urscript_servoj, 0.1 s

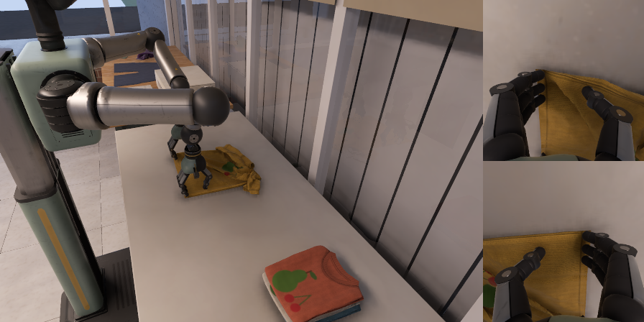R joints 94 29 -119 119 -65 -9 2, 394 -131 23, -3 -1 -100, -100 9 3, 59, tips 0 -39 145, 23 38 146, 0 38 146, -23 37 146. L joints 96 28 -122 115 -62 -5 -10, 418 135 23, -4 1 -100, 100 -7 -4, 60, tips 0 40 144, 23 -38 146, 0 -38 146, -23 -38 147. Torso joints 739. Base. Camera 180 -1040 754, 34 76 -55, 91 -41 1
servoj([1.6328, 0.5106, -2.0762, 2.0798, -1.1339, -0.1545, 0.0351]) # right
rq_move(136) # right
set_thumb([0.000, -0.039, 0.145]) # right
set_index([0.023, 0.038, 0.146]) # right
set_middle([0.000, 0.038, 0.146]) # right
set_ring([-0.023, 0.037, 0.146]) # right
servoj([1.6789, 0.4889, -2.1271, 2.0041, -1.0813, -0.0845, -0.1794]) # left
rq_move(134) # left
set_thumb([0.000, 0.040, 0.144]) # left
set_index([0.023, -0.038, 0.146]) # left
set_middle([0.000, -0.038, 0.146]) # left
set_ring([-0.023, -0.038, 0.147]) # left
set_torso([0.739])
set_base([0.000, 0.000, 0.0000])

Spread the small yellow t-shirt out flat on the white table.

servoj([1.6268, 0.5086, -2.0783, 2.0760, -1.1310, -0.1594, 0.0329]) # right
rq_move(134) # right
set_ring([-0.023, 0.038, 0.146]) # right
servoj([1.6733, 0.4881, -2.1295, 2.0010, -1.0783, -0.0893, -0.1820]) # left
rq_move(132) # left
set_thumb([0.000, 0.040, 0.145]) # left
set_base([0.000, 0.000, -0.0002])
